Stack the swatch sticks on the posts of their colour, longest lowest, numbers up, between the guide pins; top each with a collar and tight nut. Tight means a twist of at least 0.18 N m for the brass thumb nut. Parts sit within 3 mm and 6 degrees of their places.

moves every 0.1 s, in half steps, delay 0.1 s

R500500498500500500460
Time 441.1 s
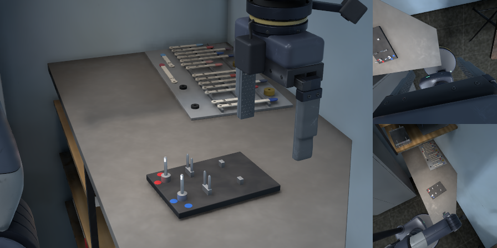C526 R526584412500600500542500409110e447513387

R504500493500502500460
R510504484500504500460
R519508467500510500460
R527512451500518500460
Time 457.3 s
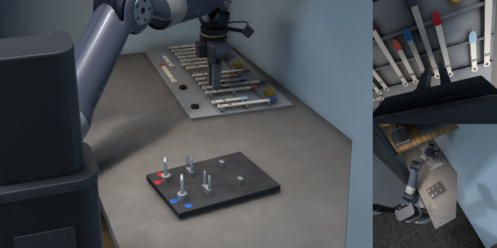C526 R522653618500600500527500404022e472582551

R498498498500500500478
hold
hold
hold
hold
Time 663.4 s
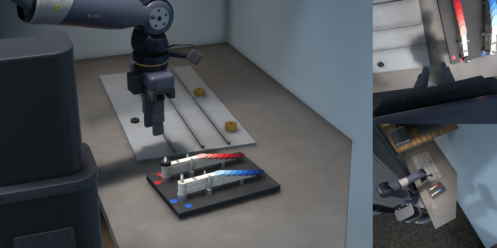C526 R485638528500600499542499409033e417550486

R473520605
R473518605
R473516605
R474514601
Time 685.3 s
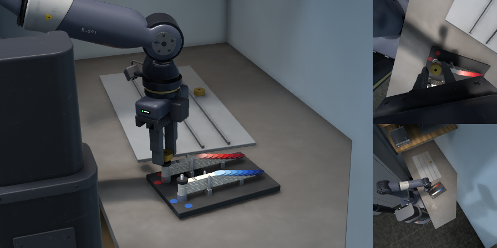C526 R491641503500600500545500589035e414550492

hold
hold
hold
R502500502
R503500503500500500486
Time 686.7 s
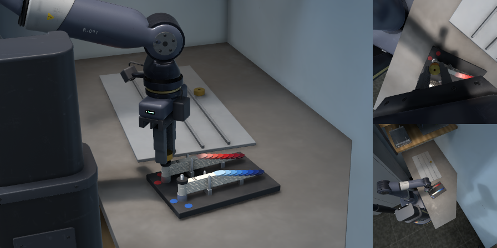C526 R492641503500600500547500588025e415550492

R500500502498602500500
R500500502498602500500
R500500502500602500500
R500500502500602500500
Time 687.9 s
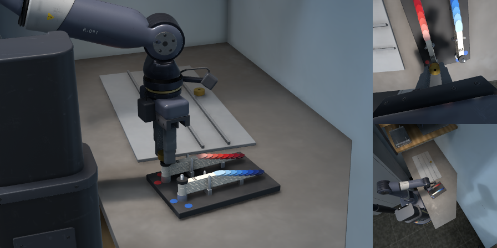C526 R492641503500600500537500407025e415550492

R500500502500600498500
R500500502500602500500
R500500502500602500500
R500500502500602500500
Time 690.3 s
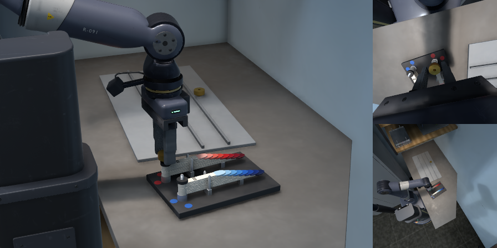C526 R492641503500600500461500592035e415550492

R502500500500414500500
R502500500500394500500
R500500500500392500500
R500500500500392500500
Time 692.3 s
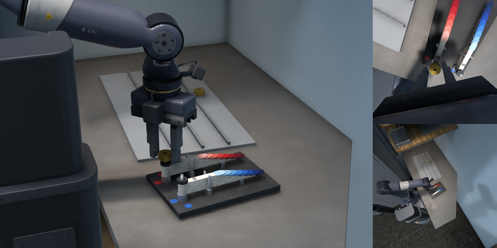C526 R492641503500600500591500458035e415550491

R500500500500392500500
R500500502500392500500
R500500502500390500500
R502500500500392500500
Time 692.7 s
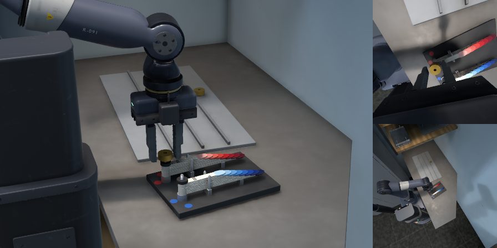C526 R492641503500600500592500538035e415550492

R500500500500398500500
R500500500500414500500
R500500500500438500500
R502500500500468500500
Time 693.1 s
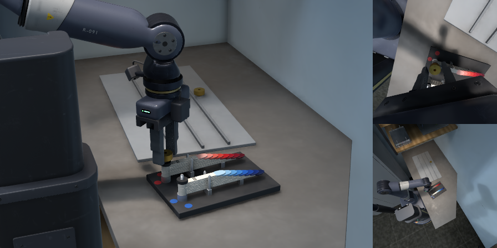C526 R492641503500600500547500589035e415550492

R500500500500490500500
hold
R500500502500500500486
hold
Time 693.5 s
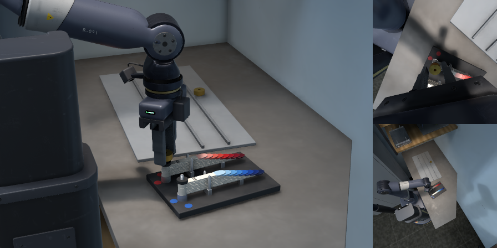C526 R492641503500600500538500592035e415550492

hold
hold
R502498500500508500493
R502498500500546500500
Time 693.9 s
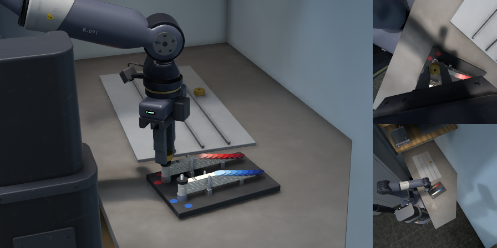C526 R492641503500600500539500592025e415550492

R502498500500586500504
R502498500500604500500
R500498500500606498500
R500498500500608500500
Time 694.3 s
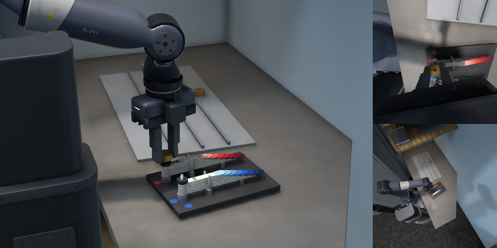C526 R492641503500600500586500552025e415550492

R500498500500606500500
R500498500500608500500
R500498500500608500500
R500498500500608500500
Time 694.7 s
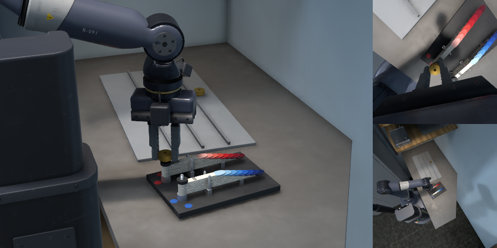C526 R492641503500600500596500474025e415550492

R500498500500608500500
R500498500500608500500
R500498500500608500500
R500498500500608500500
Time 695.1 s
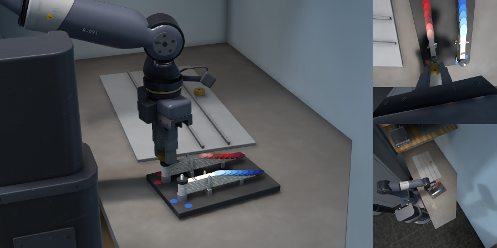C526 R492641503500600500548500412025e415550492

R500498500500608500500
R500498502500608500500
R500498502500608500500
R500498502500608500500
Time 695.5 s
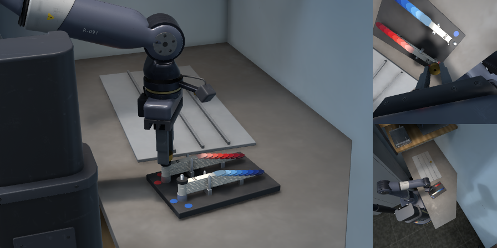C526 R492641503500600500469500405025e415550492

R500498502500608500500
R500498502500608500500
R500498502500608500500
R500498502500608500500
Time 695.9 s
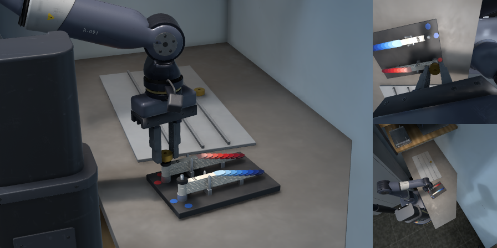C526 R492641503500600500410500457025e415550492

R500498502500608500500
R500498502500608500500
R500498502500608498500
R500498502500608498500
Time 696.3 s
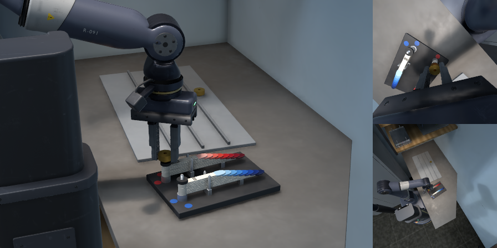C526 R492641503500600500407500536025e415550492

R500498502500604500500
R502498502500586500500
R502498502500562500500
R502498502500532500500
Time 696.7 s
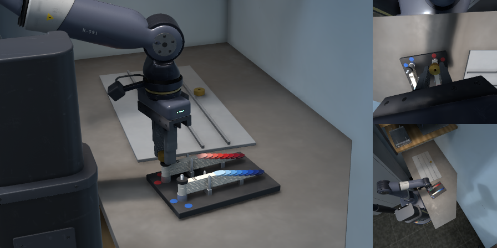C526 R492641503500600500452500587025e415550492

R502498502500510500500
hold
hold
R502498502500500500510
hold
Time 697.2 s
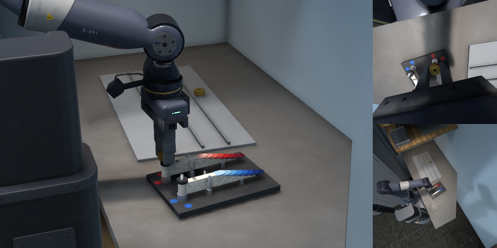C526 R492641503500600500460500592025e415550492

hold
hold
R500500500500474500500
R500500500500432500500
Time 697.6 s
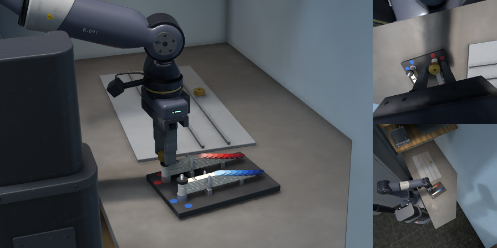C526 R492641503500600500460500592035e415550492

R500500500500402500500
R500500500500394500500
R500500500500392500500
R500498500500392500500
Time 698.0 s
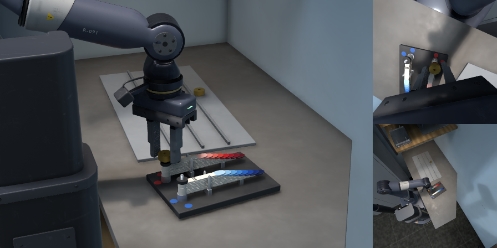C526 R492641503500600500413500550035e415550492

R500498500500392500500
R500500500500392500500
R500500500500392500500
R500500502500392500500
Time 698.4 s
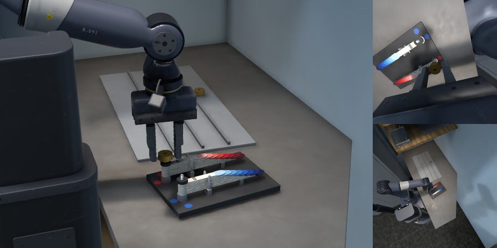C526 R492641503500600500404500471035e415550492

R500500502500390500500
R500500500498392500500
R500500500498392500500
R500500500500392502500
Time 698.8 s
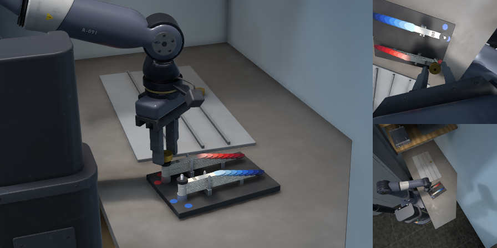C526 R492641503500600500455500411035e415550492

R502500500500390502500
R502500500500392500500
R500500502500392500500
R500500502500392500500
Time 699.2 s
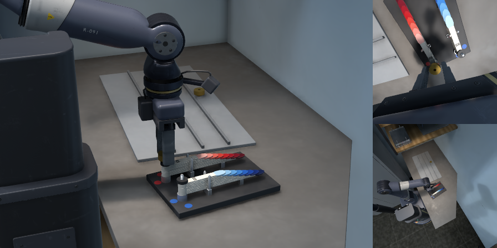C526 R492641503500600500535500406035e415550492

R500500500500390500500
R500500500500392500500
R500500500500392500500
R500500500500394500500
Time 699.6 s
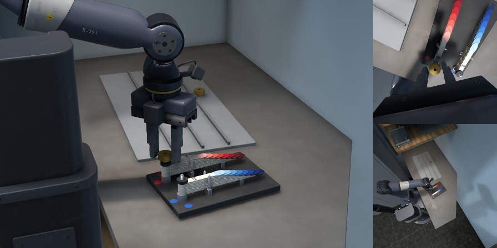C526 R492641503500600500592500461035e415550492

R500498500500392500500
R500498500498392500500
R500500500498392500500
R500500502500392500500
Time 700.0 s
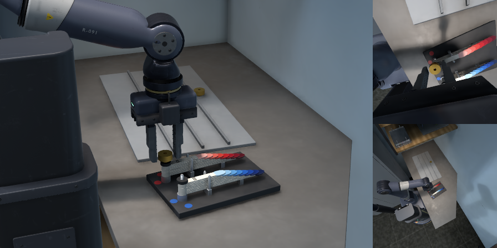C526 R492641503500600500592500540035e415550492

R502500502500404500500
R502500500500426500500
R500500500500454500500
R500500500500480500500
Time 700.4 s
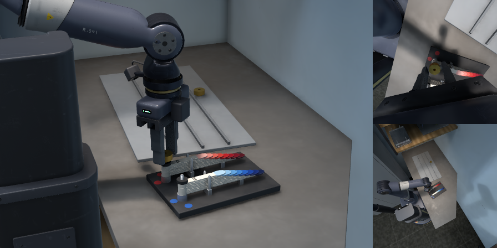C526 R492641503500600500545500590035e415550492

hold
hold
R500500500500500500486
hold
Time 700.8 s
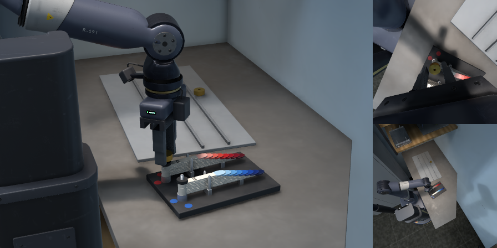C526 R492641503500600500536500593035e415550492

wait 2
R500500502500500500493
hold
R500500502500524500504
R500500502500568500500
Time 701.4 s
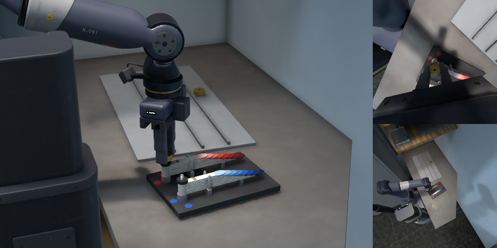C526 R492641503500600500536500593025e415550492

R500500502500598500500
R500500502500608500500
R500498502500610500500
R500498502500610500500
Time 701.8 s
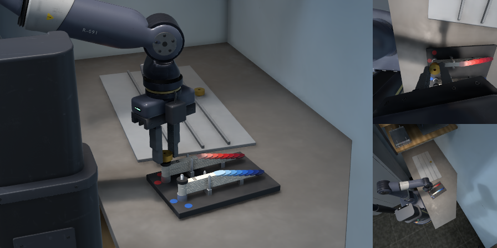C526 R492641503500600500584500554025e415550492

R500498502500608500500
R500498502500610500500
R500498502500610500500
R500498502500608500500
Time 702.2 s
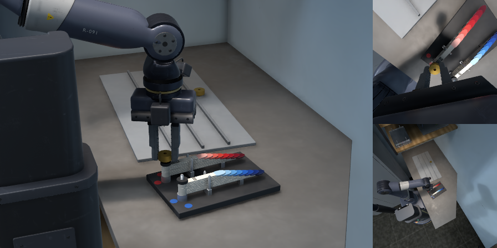C526 R492641503500600500597500475025e415550492

R500498502500608500500
R500498502500608500500
R500498502500608500500
R500498502500608500500
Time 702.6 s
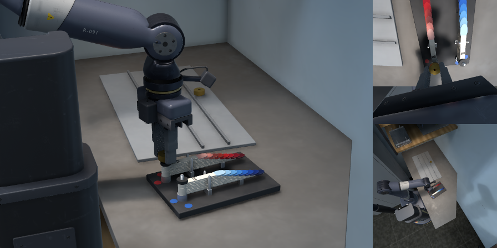C526 R492641503500600500548500412025e415550492

R500498502500610498500
R500498500500610498500
R500498500500608500500
R500498500500608500500
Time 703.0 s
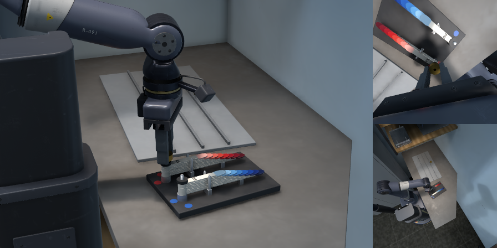C526 R492641503500600500469500405025e415550492

R500498500500608500500
R500498500500608500500
R500498500500608500500
R500498500500610500500
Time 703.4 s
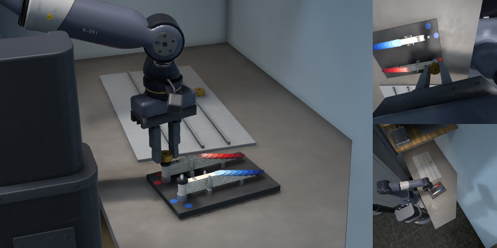C526 R492641503500600500410500457025e415550492

R500498500500608500500
R500498500500606500500
R500498500500610500500
R500498500500610500500
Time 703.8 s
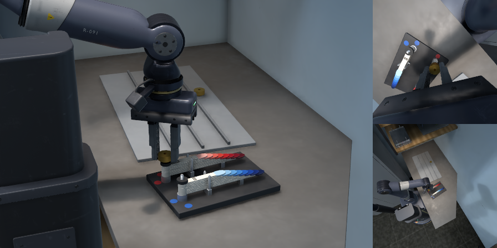C526 R492641503500600500406500535025e415550492

R500498500500596500500
R500498500500574500500
R500498500500548500500
R500498500500520500500
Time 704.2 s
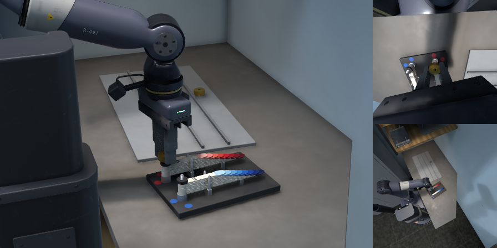C526 R492641503500600500452500588025e415550492

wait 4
R500496500
hold
hold
R500496500500500500510
hold
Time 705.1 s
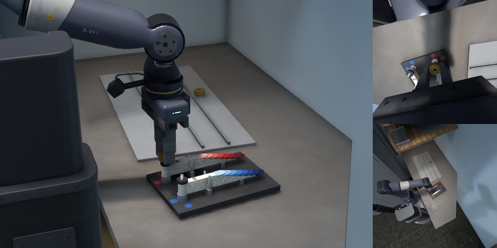C526 R492641503500600500460500592025e415550492

hold
hold
R500500502500476500500
R500500502500434500500
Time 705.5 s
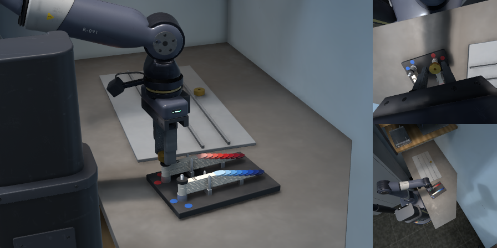C526 R492641503500600500460500592035e415550492

R500500500500402500500
R500500500500394500500
R500500500500392500500
R500500500500392500500
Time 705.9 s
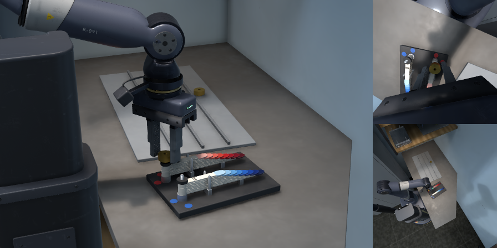C526 R492641503500600500414500551035e415550492

R500500500500392500500
R500500500500392500500
R500500502500394500500
R500500502500392500500
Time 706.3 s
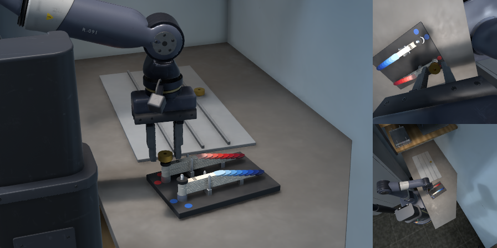C526 R492641503500600500404500472035e415550492

R500500500500390500500
R500500500500392500500
R500500500500392500500
R500498500500392500500
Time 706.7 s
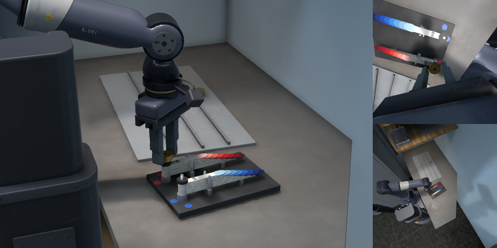C526 R492641503500600500455500411035e414550492

R502498500498392500500
R502500502498392500500
R500500502500392502500
R500500500500390502500
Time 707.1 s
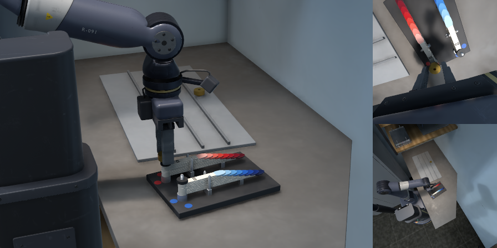C526 R492641503500600500533500406035e414550491

R500500500500392500500
R500500500500392500500
R500500500500392500500
R500500500500392500500
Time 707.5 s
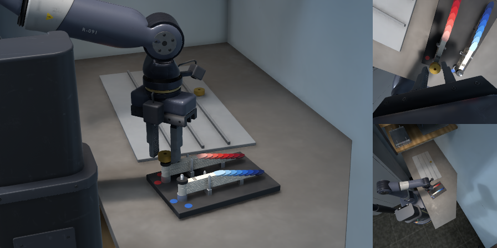C526 R492641503500600500591500460035e415550492

R500500500500392500500
R500500500500392500500
R500500502500392500500
R500500502500392500500
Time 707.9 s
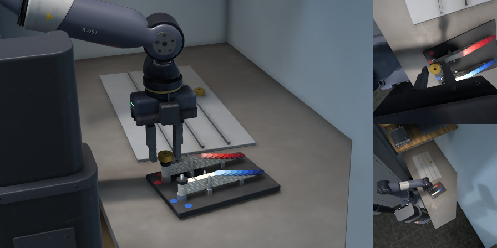C526 R492641503500600500592500539035e415550492

R502500500500404500500
R502500500500424500500
R500498500500454500500
R500498500500480500500
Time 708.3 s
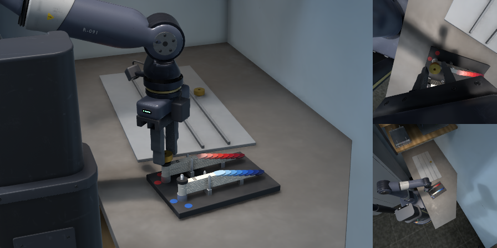C526 R492641503500600500545500589035e415550492

R500500500
hold
R500500502500500500486
hold
